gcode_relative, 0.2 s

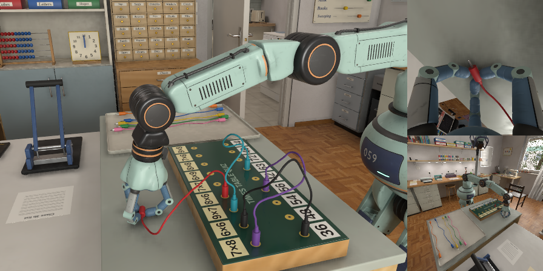R 731 58 1, 14 -9 -99, -47 87 -15, 17, tips 0 -18 133, 15 9 131, -13 7 133. Base. Camera 759 701 436, -24 -90 -37, -97 26 0

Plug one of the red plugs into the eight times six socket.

G91 G1 X0.0 Y0.0 Z0.0 A0.0 B0.0 C0.0 S15.1
M100 (thumb) 0.0 4.1 -0.9
M100 (index) -3.7 -2.2 -1.2
M100 (middle) 0.6 -0.4 -1.7
